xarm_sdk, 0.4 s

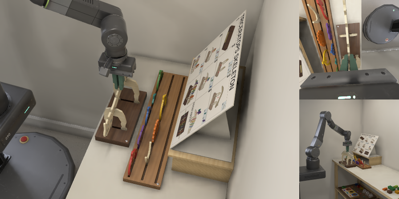R 526 144 185, 1 0 -100, -100 -7 -1, 5. Camera 880 -601 1072, -20 62 -76, 95 32 0
arm.set_servo_cartesian([526.4, 143.5, 185.0, -179.6, -0.3, -86.1])
arm.set_gripper_position(41)

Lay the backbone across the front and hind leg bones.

arm.set_servo_cartesian([525.6, 143.1, 176.6, -179.6, -0.3, -86.1])
arm.set_gripper_position(0)
